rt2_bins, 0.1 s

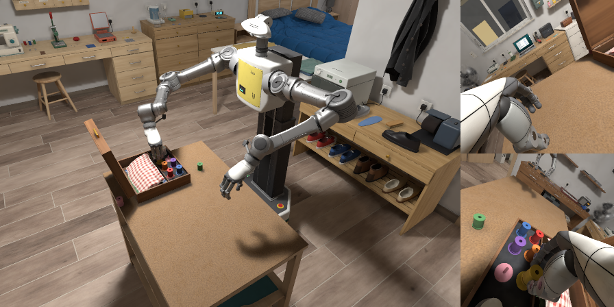R 681 -8 99, 0 -1 -100, 17 99 0, 23, tips 15 29 134, 25 68 135, 7 69 135, -11 64 131. L 564 498 193, 9 -6 -99, -99 -9 -9, 50, tips 13 -18 134, 25 -83 136, 7 -83 135, -11 -84 131. Base. Camera 1090 1250 1054, -46 -67 -59, -83 55 2

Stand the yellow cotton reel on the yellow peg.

0 128 128 126 128 128 128 235 128 128 128 128 128 128 128 128 128 128 128 128 128 128 128 128 128 128 132 128 128 128 128 128 128 128 128 128 128 128 128 128 128 128
